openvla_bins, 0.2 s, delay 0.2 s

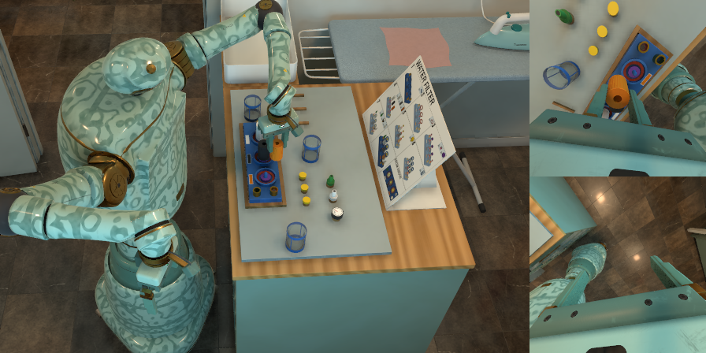R -220 235 1354, -3 65 76, -28 73 -63, 110. L 37 -93 1888, -2 64 77, -91 30 -28, 35. Base. Camera 2427, 3 -64 -77

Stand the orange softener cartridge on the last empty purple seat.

128 128 128 128 128 128 255 123 139 135 128 128 128 75 128 128 128
